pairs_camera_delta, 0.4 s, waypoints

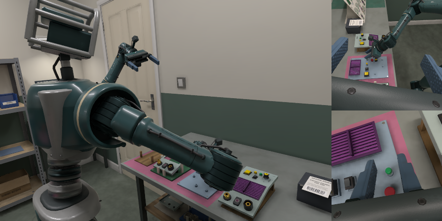R 251 264 935, 62 52 60, 63 13 -76, 32. L -90 -216 993, 60 53 -59, -80 37 -48, 110. Base. Camera 547, -7 -97 -22

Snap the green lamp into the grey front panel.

R: position x=+2 y=+20 z=+9 rotation rx=+0.0 ry=+0.0 rz=+0.1 grip=-9 | L: position x=+0 y=+1 z=+0 | base forward=+0 left=+0 turn_left=+0.0
